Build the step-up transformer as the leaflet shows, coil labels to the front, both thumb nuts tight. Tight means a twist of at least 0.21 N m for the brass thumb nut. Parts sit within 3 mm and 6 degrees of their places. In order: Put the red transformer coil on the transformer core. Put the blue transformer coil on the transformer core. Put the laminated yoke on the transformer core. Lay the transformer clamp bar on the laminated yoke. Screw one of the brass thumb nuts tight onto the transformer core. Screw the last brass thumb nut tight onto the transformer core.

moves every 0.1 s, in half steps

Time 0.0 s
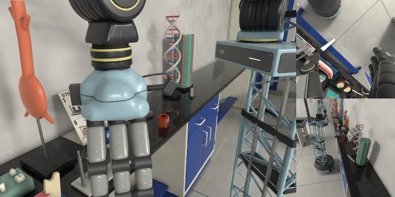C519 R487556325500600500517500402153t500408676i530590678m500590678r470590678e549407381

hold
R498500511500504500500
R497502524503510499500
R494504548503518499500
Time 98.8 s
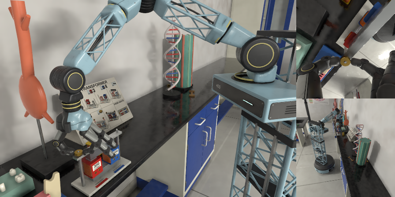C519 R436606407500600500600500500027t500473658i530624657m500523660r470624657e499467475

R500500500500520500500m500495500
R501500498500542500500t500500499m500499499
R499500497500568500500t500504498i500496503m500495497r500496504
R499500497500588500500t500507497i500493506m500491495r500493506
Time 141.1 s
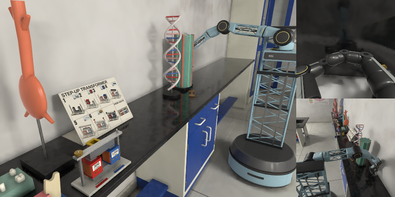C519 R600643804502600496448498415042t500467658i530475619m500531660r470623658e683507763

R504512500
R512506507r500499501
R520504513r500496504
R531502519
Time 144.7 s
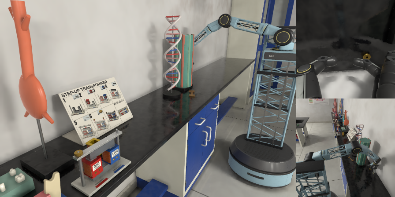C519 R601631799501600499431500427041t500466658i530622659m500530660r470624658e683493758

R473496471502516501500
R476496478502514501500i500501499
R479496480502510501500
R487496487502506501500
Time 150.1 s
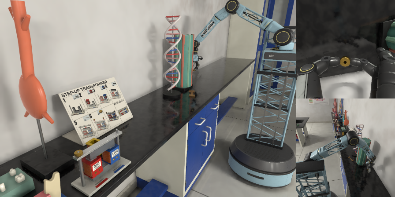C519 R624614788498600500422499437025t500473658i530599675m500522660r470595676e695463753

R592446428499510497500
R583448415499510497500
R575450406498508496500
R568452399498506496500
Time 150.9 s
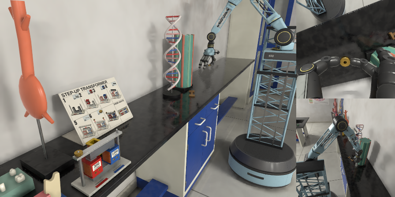C519 R652595749500600501417500444025t500473658i530599675m500522660r470595676e711430728

R535458380
R529460381
R523464387
R518470398
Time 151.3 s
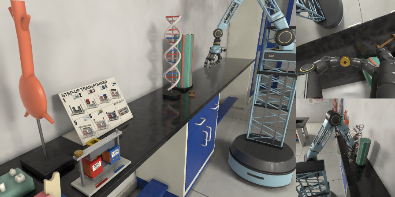C519 R658587726500600501417500444025t500473658i530599675m500522660r470595676e718421713

R513476423
R508484449
R503492476
hold
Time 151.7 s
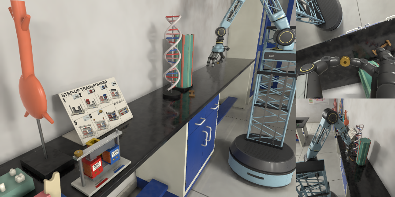C519 R660585717500600501417501444025t500473658i530599675m500522660r470595676e721418706

hold
R500500500
hold
B502500500
B505500500
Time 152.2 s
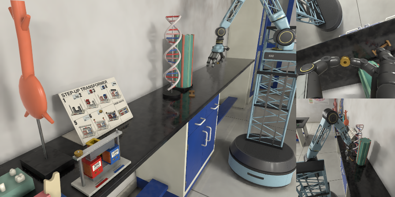C519 R660585717500600500417500444025t500473658i530599675m500522660r470595676e721418707

B509500500
B513500500
B518500500
B522500500
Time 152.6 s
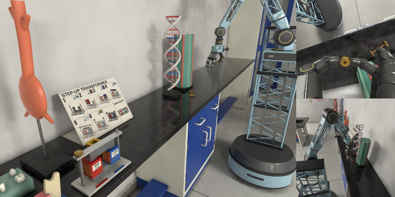C519 R657585713500600500417500444025t500473658i530599675m500522660r470595676e718418703

B526500500
B530500500
B534500499
B537500499
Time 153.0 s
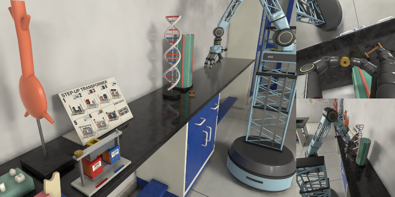C519 R650585703500600500417500444025t500473658i530599675m500522660r470595676e711418693

B541500500
B545500500
B548500500
B551500499
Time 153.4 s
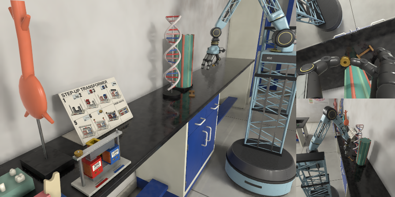C519 R640585689500600500417500444025t500473658i530599675m500522660r470595676e701418678

B555500500
B558500499
B561500500
B563500499
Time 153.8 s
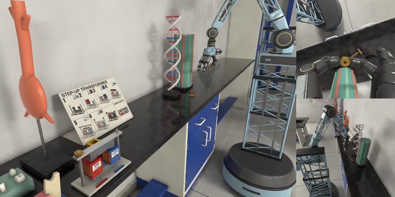C519 R627585670500600500417500444025t500473658i530599675m500522660r470595676e688418660

B566500500
B568500499
B571500500
B572500499
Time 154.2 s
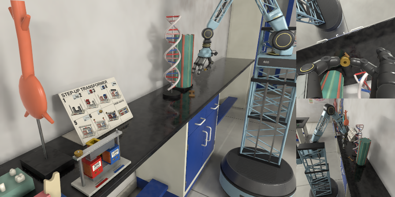C519 R611585647500600500417500444025t500473658i530599675m500522660r470595676e672418637

B574500500
B576500499
B578500500
B579500499
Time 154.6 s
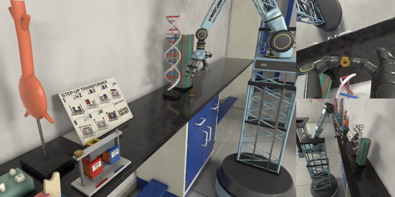C519 R593585622500600500417500444025t500473658i530599675m500522660r470595676e655418612

B580500499
B580500499
B581500500
B581500500
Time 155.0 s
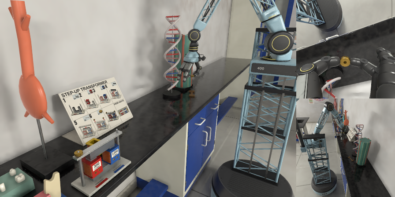C519 R575585596500600500417501445025t500473658i530599675m500522660r470595676e636418585

B582500499
B582500499
B582500499
B581500500
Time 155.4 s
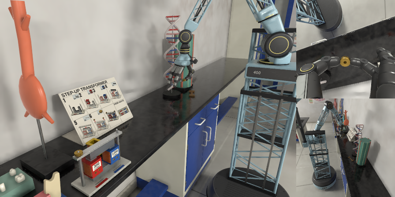C519 R555585569500600500417501445025t500473658i530599675m500522660r470595676e617418558

B580500500
B579500500
B579500499
B578500499
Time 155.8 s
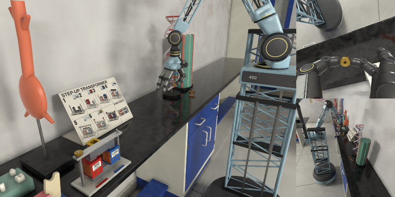C519 R537585543500600500417501445025t500473658i530599675m500522660r470595676e598418532

B576500499
B574500500
B572500500
B570500499
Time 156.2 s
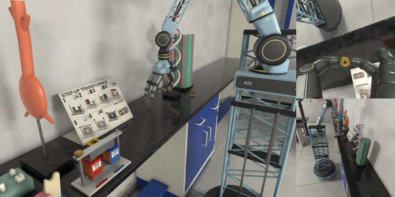C519 R519585518500600500417501445025t500473658i530599675m500522660r470595676e580418507

B568500499
B566500499
B563500500
B560500500
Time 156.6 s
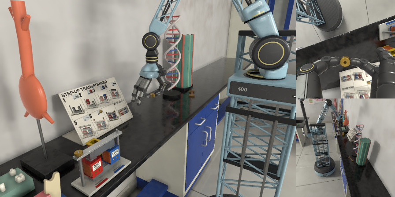C519 R503585496501600500416501445025t500473658i530599675m500522660r470595676e565418485

B557500500
B554500499
B551500499
B548500500
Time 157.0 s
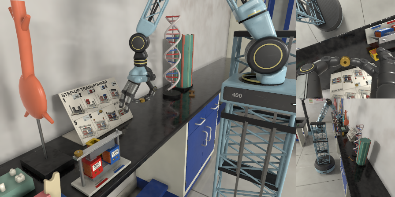C519 R490585478501600500416501445025t500473658i530599675m500522660r470595676e552418467

B544500500
B541500500
B537500500
B533500500
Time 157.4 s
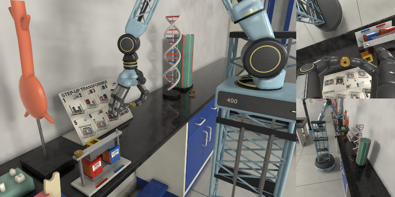C519 R481585464501600500416501445025t500473658i530599675m500522660r470595676e542418453

B529500500
R502498501499500502500 B526500499
B522500500
B517500500
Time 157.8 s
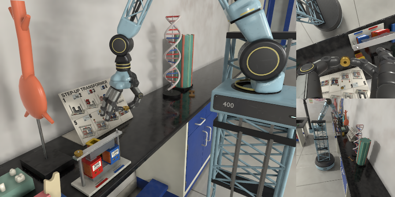C519 R474585456500600500416500445025t500473658i530599675m500522660r470595676e536418445

B513500500
B509500500
hold
hold
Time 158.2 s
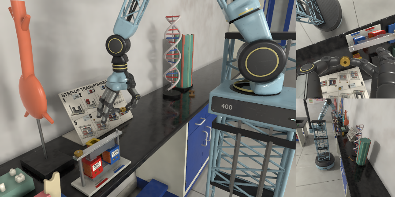C519 R472585452500600500416500445025t500473658i530599675m500522660r470595676e534418442

hold
hold
hold
R500500500
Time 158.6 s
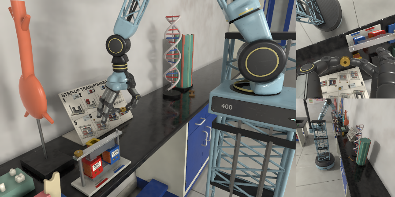C519 R472585452500600500416500445025t500473658i530599675m500522660r470595676e534418442

hold
hold
hold
R497500498500508500500
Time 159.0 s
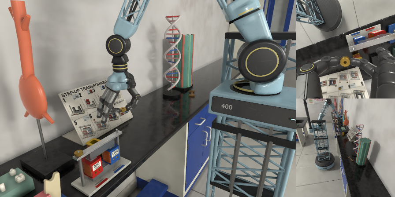C519 R472585453500600500416500445025t500473658i530599675m500522660r470595676e534418442

R492502495500518500500
R482516487500534500500
R477530481500546500500
R472542480500554500500
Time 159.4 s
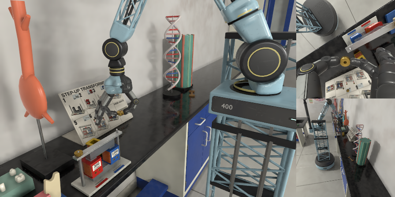C519 R468589450500600500405500469025t500473658i530599675m500522660r470595676e529420439

R474544481500552500500
R481540486500540500500
R489530491500524500500
R495518497
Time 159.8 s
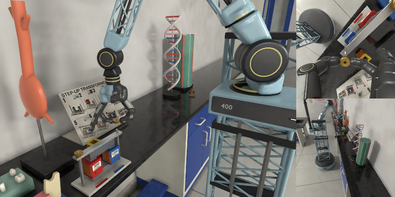C519 R465596448501600500400501494025t500473658i530599675m500522660r470595676e520425435

R499506497501504503500
hold
hold
R502508501500498500500
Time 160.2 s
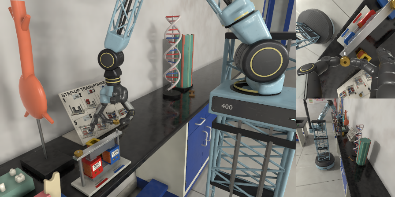C519 R465597447499600500400499495025t500473658i530599675m500522660r470595676e519426435

R501518503498498499500
R500524500
R500524500
R501520498
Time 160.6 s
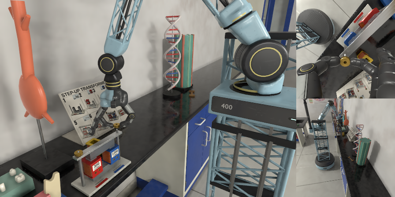C519 R465602447500600499400500494025t500473658i530599675m500522660r470595676e516428436

R501516498
R500512500
R500512500
Ri500499500m500493497
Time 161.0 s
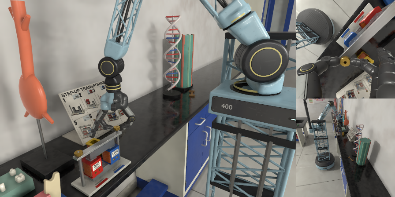C519 R465604447500600499400500494025t500473658i530599675m500522660r470595676e514430437

Rt500503499m500495498
Ri500499500r500501500
Ri500498500
Ri500499500
R500502500
R500508500
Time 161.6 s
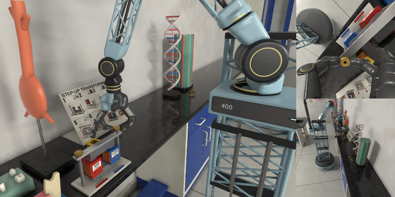C519 R465604447500600499400500494026t500473658i530596675m500522660r470596676e513431437

R500514500500504500500
R500512500500520500500
R502504501500542500500
R502502501500574500500m500494498
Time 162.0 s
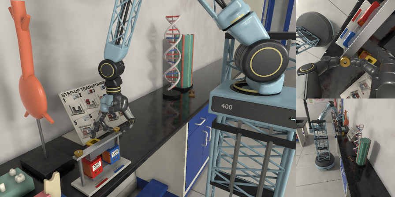C519 R465606447500600500400500508026t500473657i530596675m500522659r470596676e512432435

R502502501500602500500t500504499i500499501m500493497
R502502501500618500500m500492497r500499500
R502502501500622500500
R502502501500620500500
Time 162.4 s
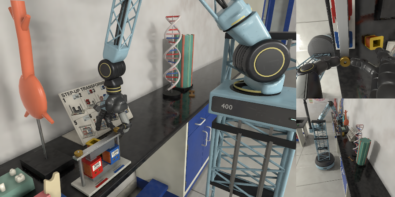C519 R465606448500600500434500575025t500474657i530596676m500522659r470595676e510433425

R503502499500620500500i500499500
R503502499500620500500
R503502499500620500500
R503502499500618500500
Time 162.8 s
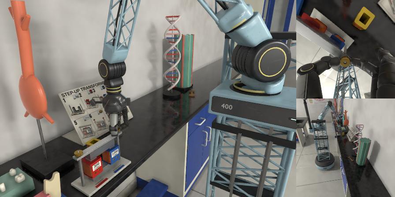C519 R465606448500600500511500599025t500473657i530594676m500522659r470595676e507435413

R504502498500616500500
R504502498500612500500
R502502497500610500500e488522443
R502502497500608500500
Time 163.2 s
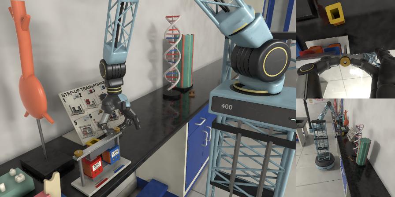C519 R465606448500600500579500561025t500473658i530595676m500522659r470595676e505439401

R502502497500606500500
R502504497500604500500
R501502498500602500500
R501502498498600499500
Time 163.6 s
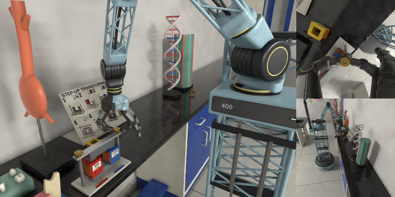C519 R465606448500600500600500492025t500473658i530595676m500521659r470595676e503444390

R499502497500598500500
R499502497500598500500
R499502497500576500500
R501502498500540500500
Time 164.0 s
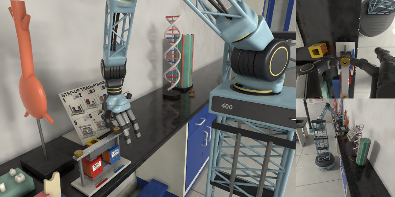C519 R465606447499600500575500434025t500473658i530595676m500521659r470595676e502450381

R500502500
hold
hold
Rt500502499m500496499
R500502500500498500500t500499500m500499500
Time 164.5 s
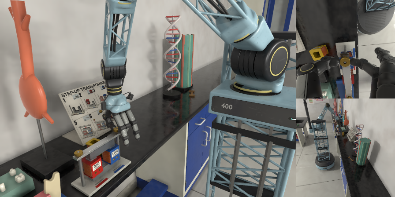C519 R465606447499600500572501430025t500473658i530595676m500521659r470595676e502450380

R500502500500494500500m500501500
R500502500500484500500t500499500
R500502500500462500500t500499500m500501500
R500500500500440500500t500499500m500501500
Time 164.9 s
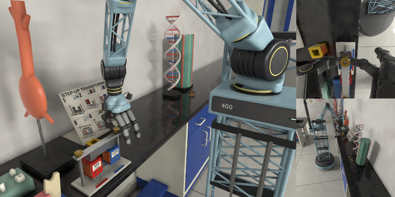C519 R465607447499600500580501441028t500472658i530595676m500523659r470595676e502449382

R500498500500420500500t500496500m500504500
R501498503500408500500t500497500i500510495m500505500r500510495
R502498501501402498500t500499500i500517491r500519489
R500498500500400500500i500517490r500520488
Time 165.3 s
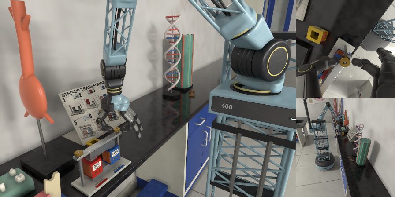C519 R465607448500600500600500498035t500469657i530603672m500527659r470603672e503444391

R500498500500400500500i500516489m500501501r500518488
R501498503500400500500i500513490r500513491
R499498502500398500500i500510493r500508494
R498498499500394500500i500506495r500504497
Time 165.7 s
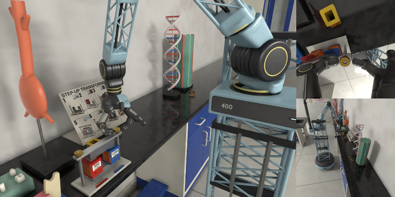C519 R465606448500600500576500565036t500470657i530621660m500528660r470623659e505439401

R500498500500392500500i500503497
R500498500500390500500i500501499r500501499
R500498500500388500500i500503497
R500498500500388500500i500503497
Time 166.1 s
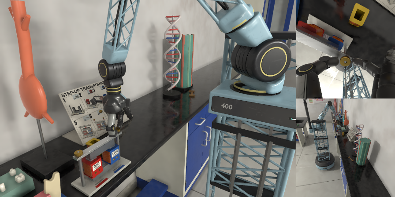C519 R465606448500600500507500600036t500470657i530621660m500528660r470623658e507435412

R500498500500388500500i500505496
R500500500498388499500
R500498500500386500500i500505496
R500498500500386500500i500504497
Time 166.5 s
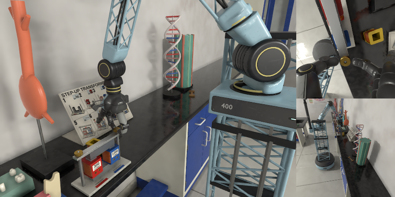C519 R465606448500600500433500574036t500470657i530623658m500528660r470623658e510432424

R500498500500388500500i500502498r500502498
R500500500498388499500
R500500500500398500500
R500498500500436500500
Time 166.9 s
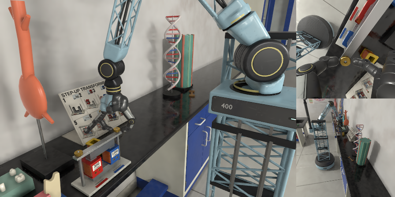C519 R465606448500600500400500504036t500470657i530623658m500528660r470623659e512431434

hold
hold
hold
R500500500t500502501i500502498m500498500r500502498
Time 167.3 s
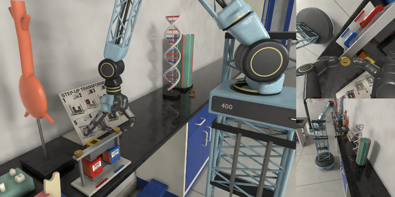C519 R465606447500600500400500494036t500470657i530623659m500528660r470623659e512431435

R501500498t500505501m500495500
Rt500505500m500495500
R500500500500504500500t500504500m500495500
R500500500500520500500t500498500m500495500
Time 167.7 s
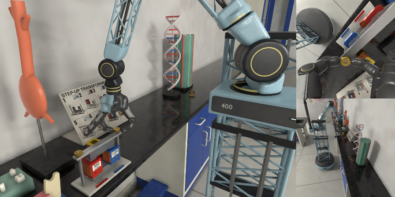C519 R465606447500600500400500495028t500473658i530622659m500524660r470622660e512431435

R500500500500542500500t500500499i500502498m500497499
R500500500500576500500t500503498i500499500m500494497r500499500
R502500501500602500500t500506496i500495504m500490494r500495504
R503500499500616500500t500506497i500493506m500490495r500493506
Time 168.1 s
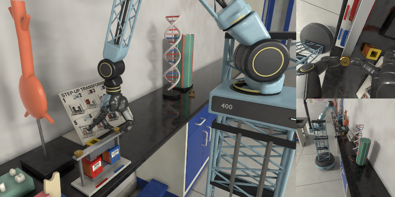C519 R465606448500600500409500542024t500474657i530617663m500521659r470617663e511432429

R503500499500618500500t500507498i500494505m500489496r500494505
R503500499500618500500i500495503r500495503
R503500499500618500500i500496503m500489496r500495503e493508451
R503500499500618500500i500498501
